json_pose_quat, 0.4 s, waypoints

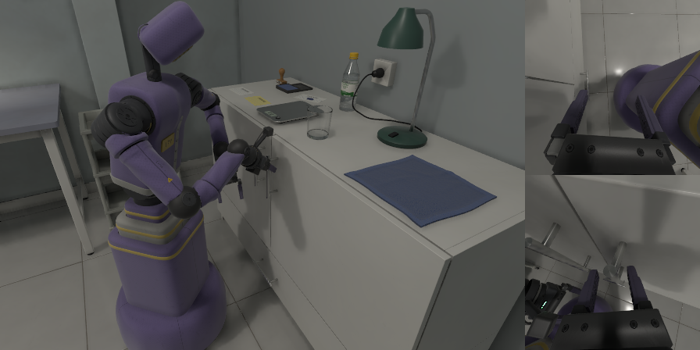R 359 154 161, 26 72 -64, 94 -34 0, 40. L 223 148 15, 34 -48 -81, -81 -58 0, 68. Camera 629 -755 679, -26 83 -50, 95 30 0
{"right": {"position": [0.359, 0.154, 0.161], "rotation": [0.242, -0.743, -0.520, -0.345], "gripper": 0.040}, "left": {"position": [0.223, 0.148, 0.015], "rotation": [0.143, 0.846, -0.434, 0.275], "gripper": 0.068}}

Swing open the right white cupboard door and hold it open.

{"right": {"position": [0.362, 0.160, 0.155]}, "left": {"position": [0.223, 0.147, 0.015]}}
